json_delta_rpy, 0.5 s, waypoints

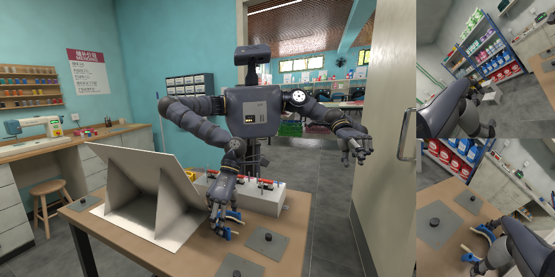R 614 -201 32, 0 0 -100, 84 -54 0, 91, tips 15 -7 125, 24 100 126, 6 98 126, -10 40 66, -22 39 60. L 537 218 153, 46 -6 -89, -88 12 -46, 41, tips 15 -8 117, 15 -85 119, 6 -43 74, -10 -40 66, -21 -39 59. Base. Camera 1115 -228 415, -97 -2 -25, -1 100 -7

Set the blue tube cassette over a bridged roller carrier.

{"right": {"position": {"x": -0.1, "y": 0.1, "z": 0.0}, "thumb": {"thumb_x": 0.0, "thumb_y": -1.7, "thumb_z": -0.7}, "index": {"index_x": 0.2, "index_y": 5.1, "index_z": -1.6}, "middle": {"middle_x": -0.1, "middle_y": -8.8, "middle_z": -0.5}, "ring": {"ring_x": 0.0, "ring_y": -0.3, "ring_z": -0.1}, "little": {"little_x": 0.2, "little_y": 0.0, "little_z": 0.3}}, "left": {"position": {"x": -0.2, "y": -0.1, "z": -0.2}, "thumb": {"thumb_x": -0.1, "thumb_y": 0.1, "thumb_z": 0.0}, "index": {"index_x": -0.2, "index_y": -0.1, "index_z": 0.1}, "middle": {"middle_x": 0.0, "middle_y": -0.4, "middle_z": -0.8}, "ring": {"ring_x": 0.0, "ring_y": 0.1, "ring_z": 0.0}, "little": {"little_x": 0.2, "little_y": 0.0, "little_z": -0.3}}}
